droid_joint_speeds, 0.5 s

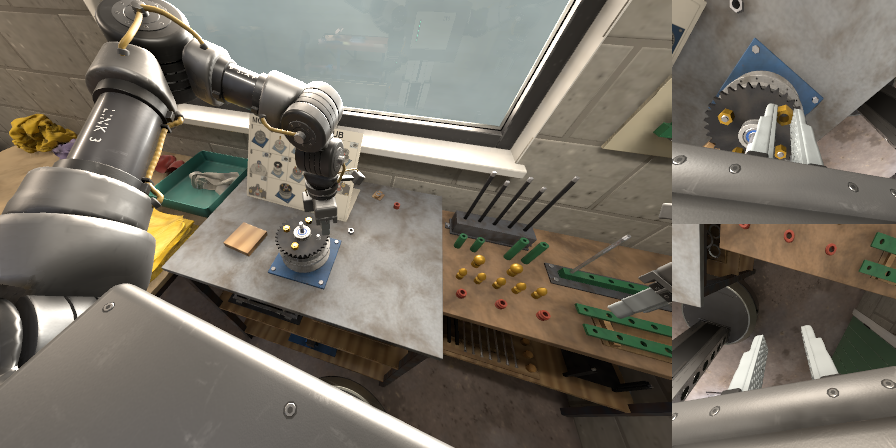R joints 134 51 -125 123 -76 23 124, 430 -360 251, 0 0 -100, 54 -84 0, 39. L joints 114 29 -114 120 -69 11 122, 458 199 167, 1 -1 -100, -85 -53 0, 16. Torso joints 764. Base. Head 22 49. Camera 122 30 608, 61 25 -75, 38 -92 0

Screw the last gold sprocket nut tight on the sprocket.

[0.00, 0.00, 0.00, 0.01, 0.00, 0.00, 0.01, 0.65, -0.05, 0.08, -0.03, 0.04, 0.00, -0.07, 0.13, 1.00, 0.001, 0.000, 0.000, 0.000, 0.00, 0.00]
